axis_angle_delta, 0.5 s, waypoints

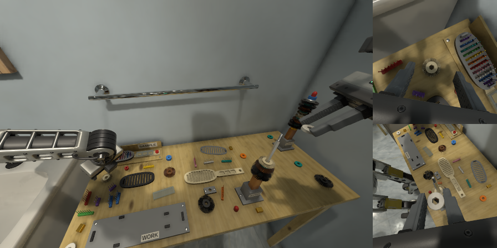R 410 -205 1081, -7 67 -74, 100 10 0, 28. L 351 384 831, 15 48 -87, 96 -29 0, 65. Base. Camera 126 19 1247, 80 17 -58, 21 -98 0

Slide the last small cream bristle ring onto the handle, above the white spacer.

right position: 0.0 0.7 0.0; gripper: 2.3
left position: -0.1 0.6 -1.3; rotation: 0.06 0.03 1.00 1.6
base: 0.0 0.0 0.0
